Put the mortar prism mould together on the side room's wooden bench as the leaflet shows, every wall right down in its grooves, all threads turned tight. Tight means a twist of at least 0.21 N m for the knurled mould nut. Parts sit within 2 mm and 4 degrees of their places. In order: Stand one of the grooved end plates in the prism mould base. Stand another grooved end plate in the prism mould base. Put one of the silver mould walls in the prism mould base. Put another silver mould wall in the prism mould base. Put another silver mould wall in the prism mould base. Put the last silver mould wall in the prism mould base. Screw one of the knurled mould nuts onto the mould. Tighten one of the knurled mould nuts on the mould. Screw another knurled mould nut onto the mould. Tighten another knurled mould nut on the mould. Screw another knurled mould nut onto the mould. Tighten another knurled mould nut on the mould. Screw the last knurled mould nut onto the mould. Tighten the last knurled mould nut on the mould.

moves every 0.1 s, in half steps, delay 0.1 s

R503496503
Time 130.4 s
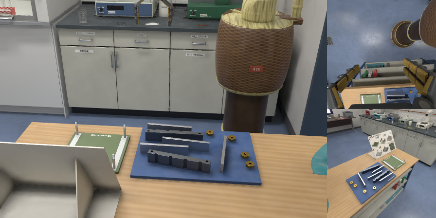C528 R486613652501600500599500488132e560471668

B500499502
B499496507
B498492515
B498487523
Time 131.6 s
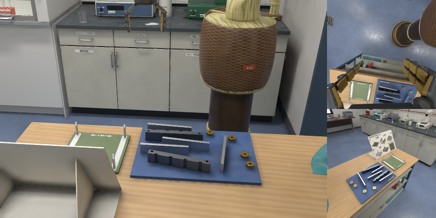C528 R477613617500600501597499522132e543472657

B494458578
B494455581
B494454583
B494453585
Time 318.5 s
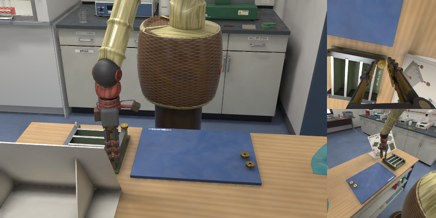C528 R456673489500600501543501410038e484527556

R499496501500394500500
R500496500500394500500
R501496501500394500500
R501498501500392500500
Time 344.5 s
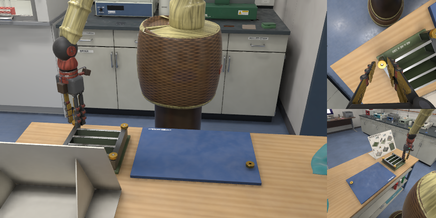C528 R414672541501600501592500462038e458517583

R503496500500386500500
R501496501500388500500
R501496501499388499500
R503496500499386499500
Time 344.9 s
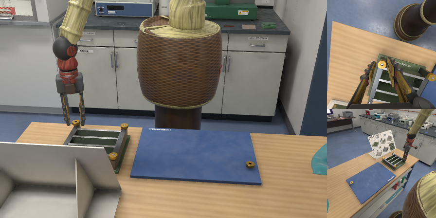C528 R414672540501600501591499542038e458517583

R503496500499386501500
R503496500499388501500
R504496501500388500500
R504498501500388500500
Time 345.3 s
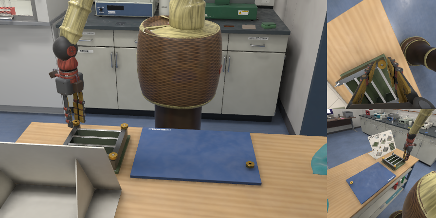C528 R414671540500600501531499595038e458517583

R504498501500388500500
R504496501500394500462
R501496501500428500500
R501496501500466500500
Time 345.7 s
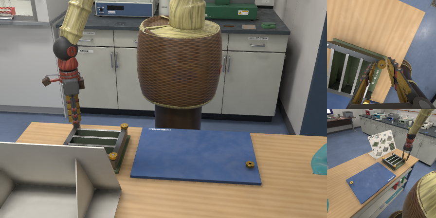C528 R415672540500600501456499590038e458517583

hold
R503496503500506500500
R503496503500546500500
R501496501500586500500
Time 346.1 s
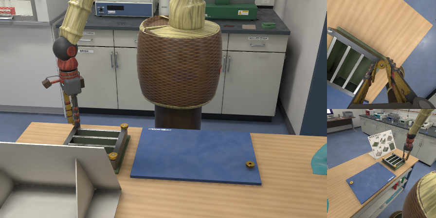C528 R414672540501600501453499588027e458517583

R501496501500608500500
R503496500499614501500
R503496500499614501500
R503496500500612500500
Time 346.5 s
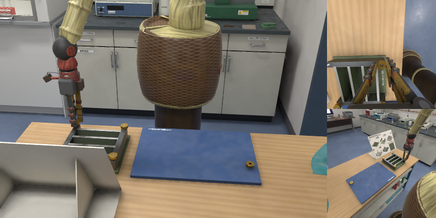C528 R414672540500600501529499596026e458517583

R503496500500612500500
R501496501500614500500
R500496500500614500500
R500496500500612500500
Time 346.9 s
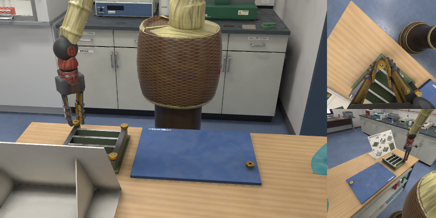C528 R414672541501600501590499544026e458517583

R500496500500612500500
R500496500499614501500
R500496500499614501500
R500496500500612500500
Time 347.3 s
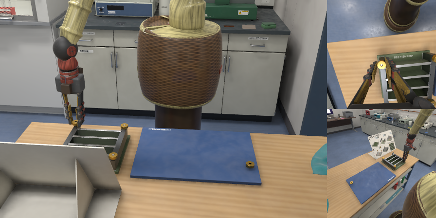C528 R415672541501600501593500464026e458517583

R500496500501612501500
R500496500500614503500
R500496500500614503500
R500496500499612501500
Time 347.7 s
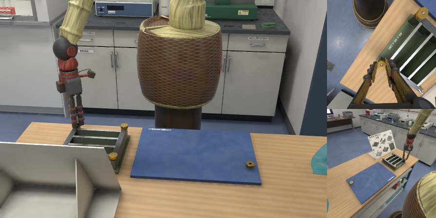C528 R415672541501600501528501404026e458517583

R501496501499612501500
R501496501501614501500
R501496501501614501500
R501496501501612501500
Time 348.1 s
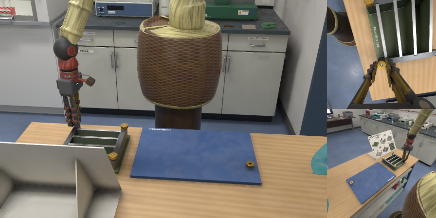C528 R415672540501600501457501410026e458517583

R501496501501612501500
R501496501501614501500
R501496501501614501500
R501496501499612501500
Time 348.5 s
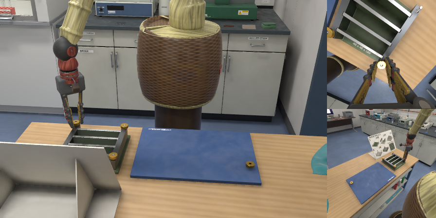C528 R415672540501600501405501470026e458517583

R501496501499612501500
R501496501501606501512
R501496501501572501500
R503496503500534500500
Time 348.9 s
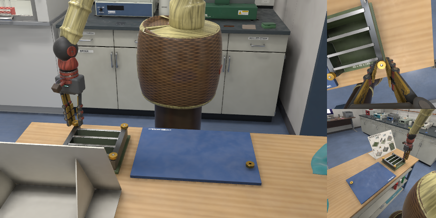C528 R415672540501600501412500548026e458517583

R503496503500510500500
hold
hold
R503496500
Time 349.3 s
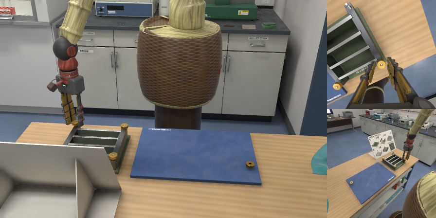C528 R415672540501600501415500552038e458517583

hold
hold
hold
R503496503500456500500
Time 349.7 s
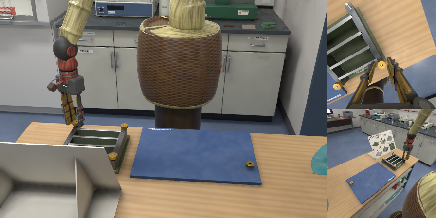C528 R415672540501600501413500549038e458517583

R503496503500410500500
R503496503500388500500
R503498503500386500500
R503498503500386500500
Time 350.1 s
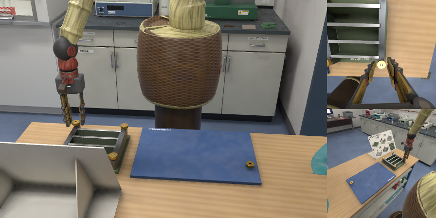C528 R415672540500600501402501482038e458517583

R503496503499388499500
R501496501499388499500
R501496501500388500500
R501496501500386500500
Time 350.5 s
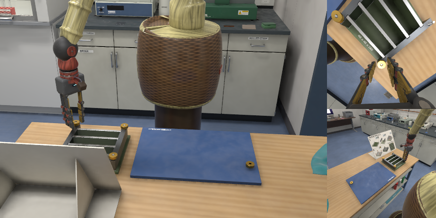C528 R415672540501600501455501411038e458517583

R501496501500386500500
R501496501500388500500
R503496503500388500500
R501496501499388499500
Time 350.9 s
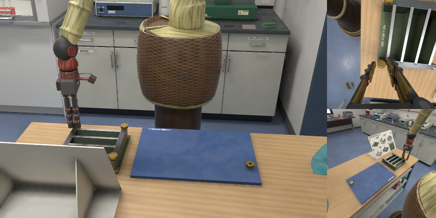C528 R415672541500600501535501406038e458517583

R501498501499388499500
R501498501500388500500
R501496501500386500500
R501496501500386500500
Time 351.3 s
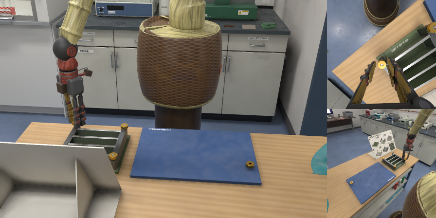C528 R414672541501600501588500453038e458517583

R501496501499388501500
R503496500499388501500
R503496500500388500500
R503496500500386500500
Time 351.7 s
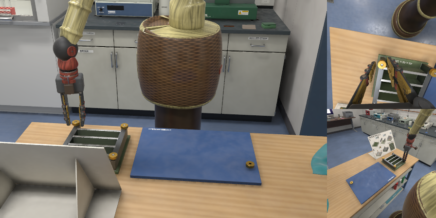C528 R414672540500600501591499542038e458517583

R503496500500386500500
R503496500500388500500
R503496500500388500500
R503496500500388500500
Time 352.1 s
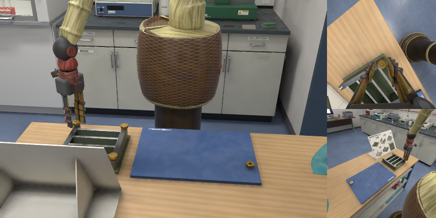C528 R414672540500600501540499591038e458517583

R503496503500388500500
R503498503499386499500
R504496501499394499462
R503496500500428500500
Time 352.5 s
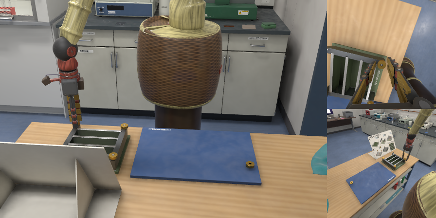C528 R414672540501600501456500590038e458517583

R503496500500466500500
hold
R503496503499506501500
R501496501499546501500
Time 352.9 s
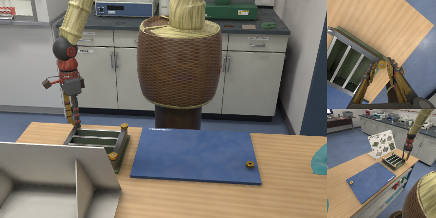C528 R414672540501600501450500587028e458517583

R501496501500588500500
R501496501500608500500
R501496501500612500500
R501496501500614500500
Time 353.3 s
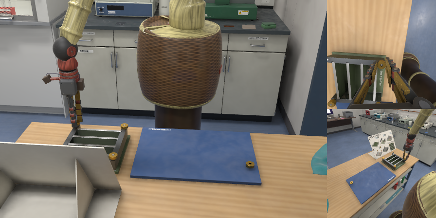C528 R414672540501600501518499598026e458517583

R501496501500614500500
R501496501501612501500
R500496500501612501500
R500496500500614500500
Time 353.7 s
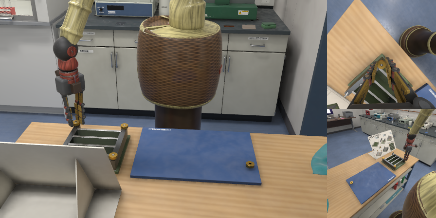C528 R414672541500600501584499554026e458517583

R500496500500614500500
R500496500500614500500
R500496500499612501500
R500496500499612501500
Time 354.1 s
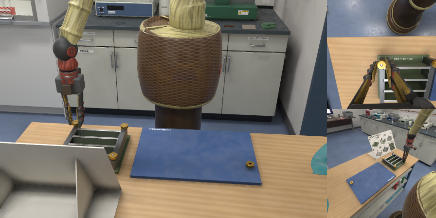C528 R415672541501600501597500474026e458518583

R500496500499614501500
R500496500499614501500
R500496500500614503500
R500496500501612501500
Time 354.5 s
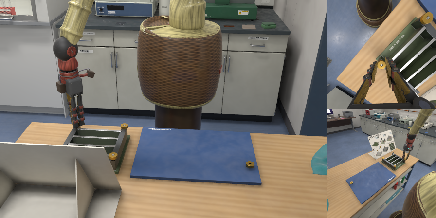C528 R415672541501600501537501407026e458518583

R500496500500612500500
R501496501499614501500
R501496501500614503500
R501496501500612503500
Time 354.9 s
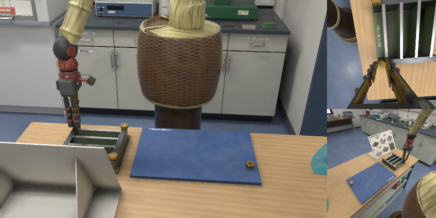C528 R415672540501600501457501409026e458517583

R501496501501612501500
R501496501501614501500
R501496501500614500500
R501496501500612500500
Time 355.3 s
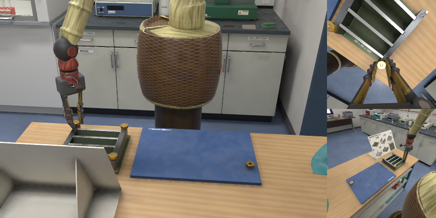C528 R415672540501600501408501460026e458518583

R501496501501612501500
R501496501501614501500
R501496501501606501512
R501496501499572501500
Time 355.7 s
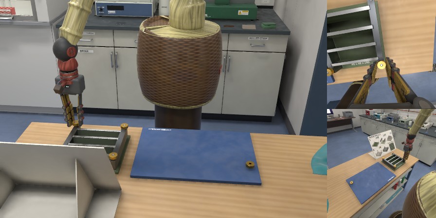C528 R415672540501600501408501538026e458518583

R501496501499534501500
hold
hold
R501496501501500501500
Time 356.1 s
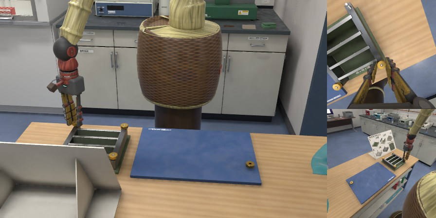C528 R415672540501600500414500552026e458518583

hold
R504496501500500500500
hold
hold
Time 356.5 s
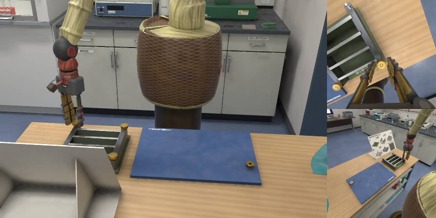C528 R414672540501600501415500552038e458517583

hold
R503498503500454500500
R503498503500408500500
R503496503500388500500
R503496503500388500500
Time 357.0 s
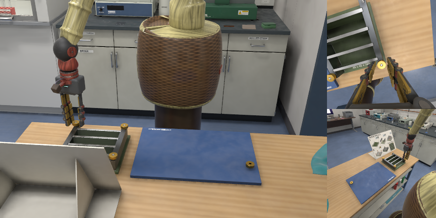C528 R415672540500600501400500502038e458517583

R503496503500388500500
R503496503500388500500
R501496501500386500500
R501496501500386500500
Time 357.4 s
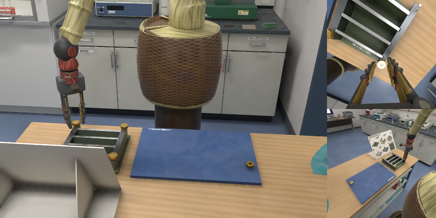C528 R415672540500600501430501428038e458517583

R501496501499388499500
R501496501499388499500
R501496501500388500500
R501496501500386500500
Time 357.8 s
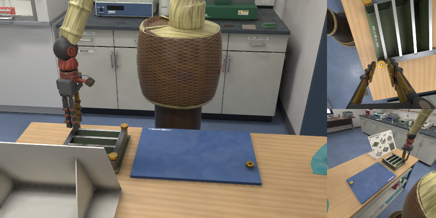C528 R414672540501600500495500400038e458517583

R501496501500386500500
R501498501500388500500
R503498503500388500500
R501496501500388500500
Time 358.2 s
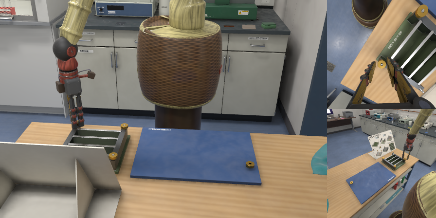C528 R414672540501600501577500436038e458518583

R501496501500388500500
R501496501500386500500
R503496500500386500500
R503496500499388499500
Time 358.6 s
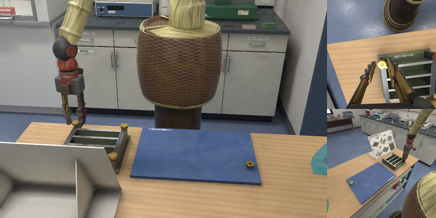C528 R414672541501600501600499503038e458518583

R503496500499388499500
R501496501499388501500
R503496500499388501500
R504496501500386500500
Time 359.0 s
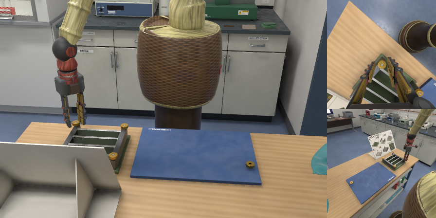C528 R414672540500600501559499581038e458517583

R504496501500386500500
R503496500500388500500
R504498501500388500500
R504498501500394500462
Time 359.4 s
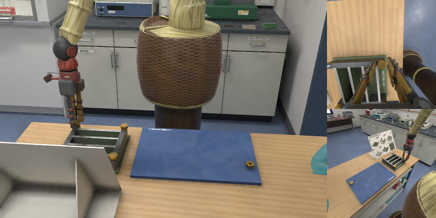C528 R414672540500600501490499600038e458518583

R503496503500428500500
R501494501499466499500
R501496501
R501496501500506500500
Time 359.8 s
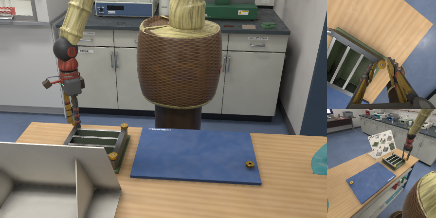C528 R414672540501600501448500586034e458518583

R501498501501546501500
R501496501500588500500
R501496501499608501500
R501496501500612503500
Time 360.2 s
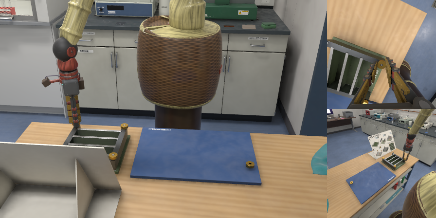C528 R414672540501600501498499600026e458518583

R501496501501614501500
R501496501500614500500
R501496501500612500500
R501496501500612500500
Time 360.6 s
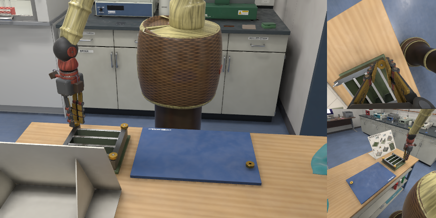C528 R414672540500600501572499570026e458518583

R500496500500614500500
R500496500500614500500
R500496500500614500500
R500496500500612500500
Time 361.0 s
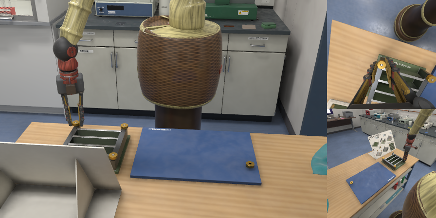C528 R414672541501600501600499494026e458518583

R500496500500612500500
R501496501499614501500
R501496501500614503500
R501496501501614501500
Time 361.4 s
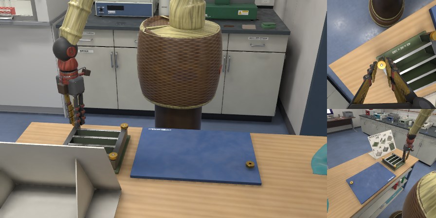C528 R415672541501600501564500423026e458518583

R501496501501612501500
R501496501500612503500
R501496501500614503500
R501496501500614500500
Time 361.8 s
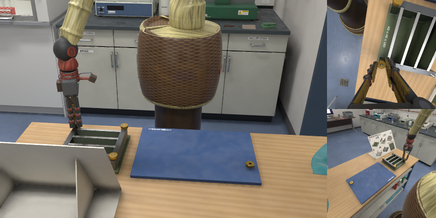C528 R415672540501600501497501400026e458518583

R501496501500612500500
R501496501501612501500
R501496501501614501500
R501496501501614501500
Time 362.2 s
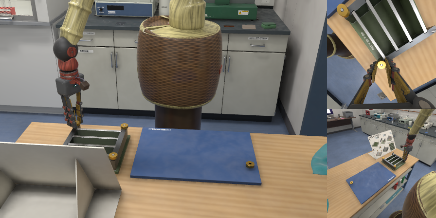C528 R415672540501600501425501434026e458518583

R501496501500612500500
R501496501500612500500
R501496501501614501500
R501496501501606501512
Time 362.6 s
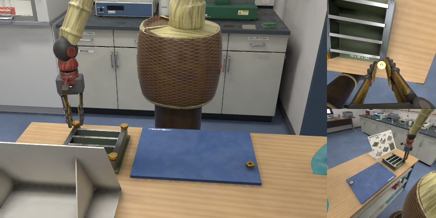C528 R415672540501600500401501510026e458518583

R501496501501572501500
R501496501500534500500
hold
hold
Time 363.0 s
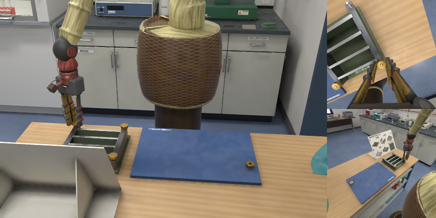C528 R414672540501600501415501552033e458518583

hold
hold
hold
hold
R503496503499456501500
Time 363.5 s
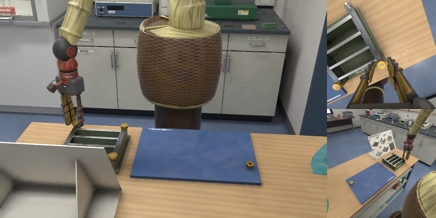C528 R414672540501600501414500552038e458518583

R503496503499410501500
R503498503500388500500
R504498501500386500500
R504496501500388500500
